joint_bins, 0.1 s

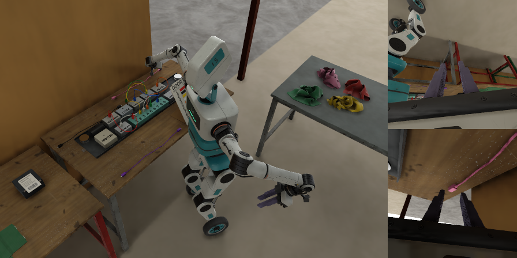R joints 24 101 -72 63 -109 56 108, 99 -901 49, -38 -60 -71, 84 -54 0, 39. L joints 149 53 52 96 55 109 -7, -2 556 225, 50 -30 -81, 52 85 0, 31. Torso joints 375. Base. Camera 623 1131 1496, -28 -64 -72, -93 35 5

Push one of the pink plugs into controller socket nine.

127 121 127 115 132 125 123 77 128 129 128 127 128 128 129 62 128 128 128 128
